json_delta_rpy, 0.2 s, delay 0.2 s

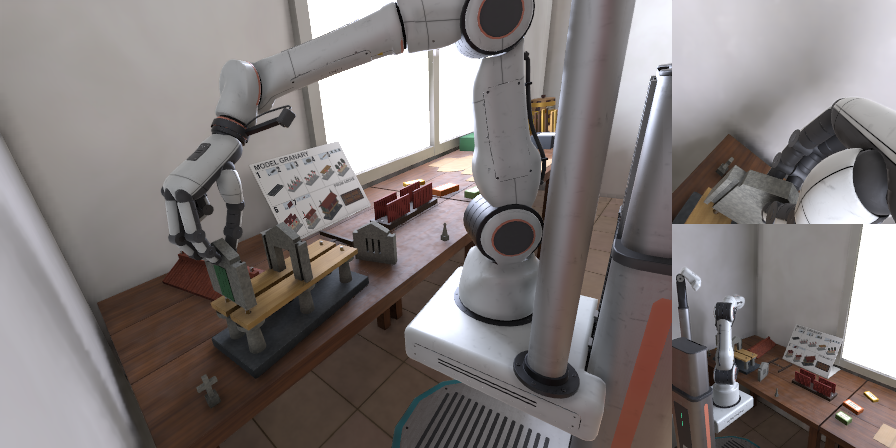R 407 404 1029, 0 4 -100, 0 100 4, 14, tips 22 49 176, 34 84 178, 9 84 178, -14 61 79, -31 60 72. Base. Camera -101 631 1255, 64 -67 -38, -75 -65 -13

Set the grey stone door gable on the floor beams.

{"arm": {"position": {"x": -0.7, "y": 0.0, "z": -4.7}, "rotation": {"roll": -0.1, "pitch": -0.3, "yaw": 0.6}, "grip": 0.00}}
